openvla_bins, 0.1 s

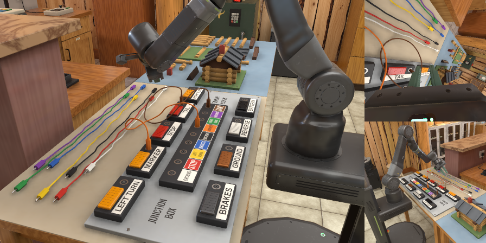R -90 -156 1094, 5 30 95, -25 -92 30, 21. Base. Camera 532, 0 -89 -46

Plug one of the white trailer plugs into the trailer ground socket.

128 122 143 129 123 102 50 128 128 128
